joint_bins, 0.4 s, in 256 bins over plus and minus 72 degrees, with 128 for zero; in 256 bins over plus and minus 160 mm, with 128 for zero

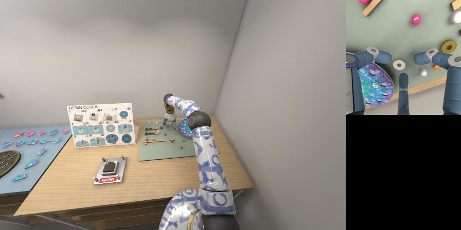R joints 5 61 34 53 -33 76 0, 664 87 54, -3 -5 -100, 92 40 -5, 41, tips 0 -30 133, 24 14 132, -24 14 132. Torso joints 531. Base. Camera 25 143 706, 77 -8 -64, -10 -99 0

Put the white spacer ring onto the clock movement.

127 137 124 111 129 133 130 72 128 129 128 129 128 128 127 128 128 128 128 128 128
